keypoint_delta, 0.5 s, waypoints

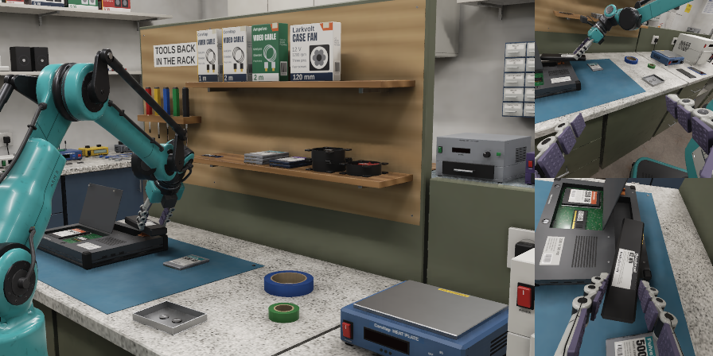R -308 370 1597, -36 74 56, 85 1 53, 47. L -698 271 1278, 93 33 15, 27 -36 -89, 116. Camera 471, 0 16 99, 100 1 0

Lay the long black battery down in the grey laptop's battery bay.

R440513614491498480461498488 L499500500501500500501500500
